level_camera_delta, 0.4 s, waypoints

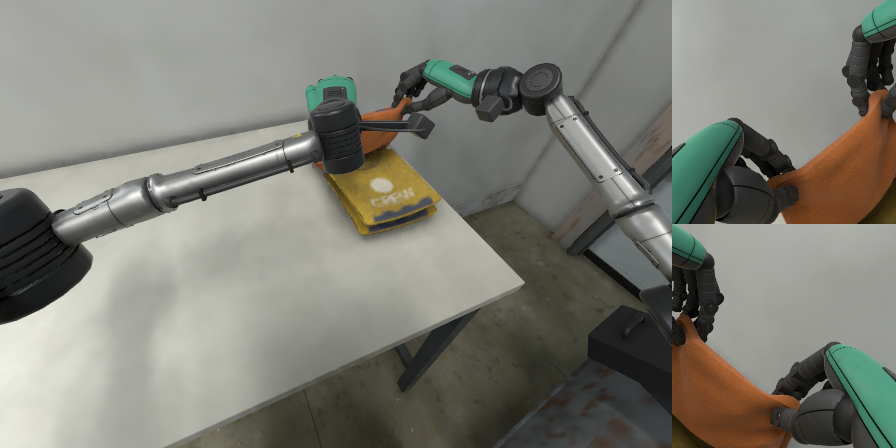R 138 261 542, -48 79 39, -54 -62 57, 4, tips 15 45 124, 22 62 127, 4 66 125, -13 57 121, -27 59 109. L 15 262 486, 1 79 61, 7 61 -79, 5, tips 15 -43 124, 22 -62 127, 4 -64 125, -12 -56 122, -28 -58 109. Base. Head -4 36. Camera 422, 1 74 67, 100 -1 0

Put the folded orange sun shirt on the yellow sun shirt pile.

R541578412508504505496t502520491i498485495m500496498r500500500l500500500 L540578412509496503495t502480491i499516494m500503499r500500500l500499500 B500500500
